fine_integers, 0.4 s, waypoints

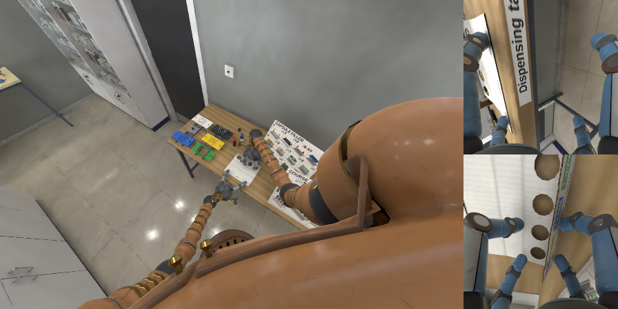R 564 -412 842, -10 3 -99, -18 -98 -1, 80, tips 0 -50 179, 52 2 179, 0 50 179, -50 0 179. L 496 -220 752, 38 -70 -61, -83 5 -56, 195, tips 0 110 179, 110 0 179, -1 -110 179, -110 0 179. Base. Head -25 57. Camera 97 -32 1853, 49 -23 -84, -42 -91 0
56425,-41193,84230,-31034,2777,1559,8003,0,-4994,17885,5171,170,17907,6,4969,17865,-4955,-14,17921,49566,-22040,75163,16184,-21757,13170,19540,0,10965,17890,11012,23,17871,-59,-11002,17858,-10980,2,17880,0,0,0,-4317,9940

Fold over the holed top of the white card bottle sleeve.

55778,-40059,87284,-31010,2691,1642,8046,0,-5030,17864,4578,-415,17807,-80,4885,17898,-4983,-14,17929,49300,-21801,73980,16354,-21999,12633,18524,0,10979,17881,8734,423,18468,-461,-9113,18372,-10987,2,17877,-1,-1,-2,-4317,9940
